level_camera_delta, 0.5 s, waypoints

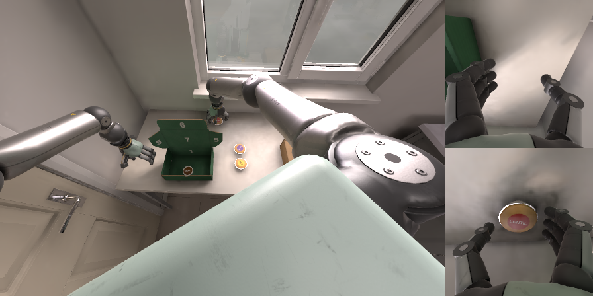R -28 723 677, 0 97 24, -100 0 3, 88, tips 0 -54 145, 23 51 147, 0 52 147, -23 51 147. L -402 664 353, 1 100 6, -100 1 4, 79, tips 0 49 145, 23 -48 146, 0 -47 147, -23 -47 147. Base. Head -30 58. Camera 758, 0 85 53, 100 0 0

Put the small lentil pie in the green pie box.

R499513501500500500489t500504500i500492500m500493500r500493500 L500500500500500500501t500500500i500500500m500500500r500500500 B500500500
